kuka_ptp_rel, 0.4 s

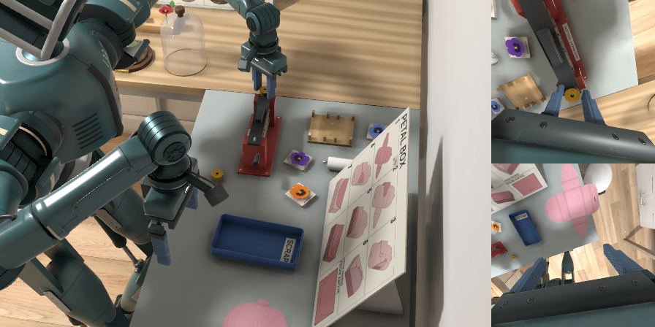R joints 128 55 -97 100 -64 109 -132, 407 -274 367, 0 0 -100, 0 -100 0, 110. L joints 93 85 -98 121 87 -85 -81, 352 374 114, 1 0 -100, -89 46 0, 34. Torso joints 375. Base. Camera 765 -936 1305, -23 65 -73, 95 31 -3

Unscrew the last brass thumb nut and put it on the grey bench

R: PTP_REL {A1 -0.01, A2 -0.05, A3 -0.01, A4 -0.04, A5 0.00, A6 -0.01, A7 0.00}
L: PTP_REL {A1 -0.32, A2 -0.19, A3 0.30, A4 -0.43, A5 0.03, A6 0.07, A7 6.43}
L: GRIP(15.3)
